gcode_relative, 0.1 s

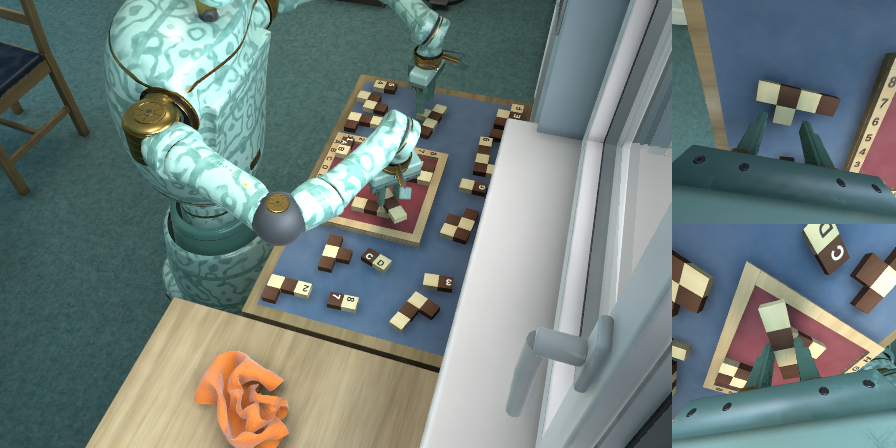R 515 -71 73, -10 10 -99, -73 -68 0, 28. L 509 280 50, 0 0 -100, -18 -98 0, 46. Base. Camera 756 -946 1100, -25 58 -78, 94 33 -5

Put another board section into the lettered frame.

T1 G91 G1 X11.2 Y10.0 Z-3.3 A0.1 B0.1 C-9.9 S0.5
